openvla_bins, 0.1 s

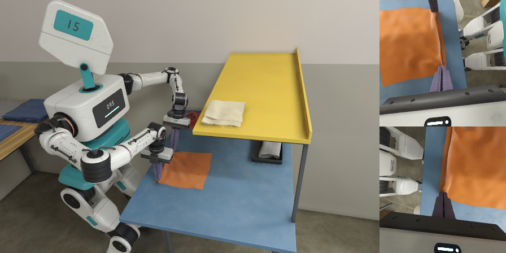R -142 225 1218, -3 80 60, 96 19 -20, 2. L -85 113 1391, -13 96 25, -96 -19 20, 2. Base. Camera 841, -9 -85 -52

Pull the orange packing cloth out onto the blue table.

129 129 128 128 128 128 0 129 129 128 128 128 128 0 128 128 128
